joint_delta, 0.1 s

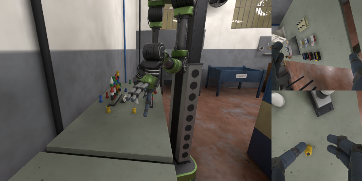R joints -61 -6 99 -32 -98 -85, 276 53 115, -12 8 -99, -78 61 15, 40, tips 0 -29 145, 12 28 147, -12 28 147. L joints 43 -6 116 0 -105 0, 405 524 242, 52 49 -70, -51 -47 -72, 126, tips 0 75 145, 12 -74 147, -12 -74 147. Torso joints 800. Base. Camera 524 1011 462, -20 -93 -29, -98 21 0

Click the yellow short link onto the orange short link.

R544591357498557512501t500499500i500500500m500500500 B500500500
